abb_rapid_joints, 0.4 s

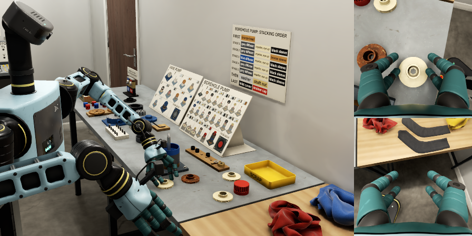R joints 84 96 -75 127 -93 57 -76, 476 -329 240, 60 22 -77, 34 -94 0, 56, tips 19 -36 131, 19 36 131, -19 36 131, -19 -36 131. L joints 75 96 -108 118 -78 23 -129, 416 321 32, 47 -45 -76, -69 -73 0, 57, tips 19 37 131, 19 -37 131, -19 -36 131, -19 36 131. Torso joints 698. Base. Camera 549 -1050 708, -6 95 -30, 100 7 0
T_ROB_R: MoveAbsJ [83.5,96.0,-75.2,127.2,-93.3,57.2,-76.0], vmax, fine, tool0;
T_ROB_R: g_MoveTo 56.5;
T_ROB_R: Set_thumb [18.6,-36.5,130.8];
T_ROB_R: Set_index [18.6,36.2,131.1];
T_ROB_R: Set_middle [-18.6,36.0,131.1];
T_ROB_R: Set_ring [-18.6,-36.4,131.1];
T_ROB_L: MoveAbsJ [74.9,95.8,-108.5,118.5,-78.2,23.5,-128.7], vmax, fine, tool0;
T_ROB_L: g_MoveTo 57.0;
T_ROB_L: Set_thumb [18.6,36.7,131.0];
T_ROB_L: Set_index [18.6,-36.5,131.0];
T_ROB_L: Set_middle [-18.6,-36.4,131.2];
T_ROB_L: Set_ring [-18.6,36.2,131.2];
Set_torso [698.3];
Set_base [0.0,0.0,0.0];

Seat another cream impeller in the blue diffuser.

T_ROB_R: MoveAbsJ [83.5,95.9,-75.2,127.1,-93.3,57.2,-76.0], vmax, fine, tool0;
T_ROB_R: g_MoveTo 57.0;
T_ROB_R: Set_thumb [18.6,-36.7,130.8];
T_ROB_R: Set_index [18.6,36.9,130.8];
T_ROB_R: Set_middle [-18.6,36.9,130.9];
T_ROB_R: Set_ring [-18.6,-36.1,131.3];
T_ROB_L: MoveAbsJ [74.8,95.6,-108.5,118.2,-78.0,23.6,-129.0], vmax, fine, tool0;
T_ROB_L: g_MoveTo 43.7;
T_ROB_L: Set_thumb [18.6,25.7,131.0];
T_ROB_L: Set_index [18.6,-25.5,131.1];
T_ROB_L: Set_middle [-18.6,-25.5,131.1];
T_ROB_L: Set_ring [-18.6,25.2,131.1];
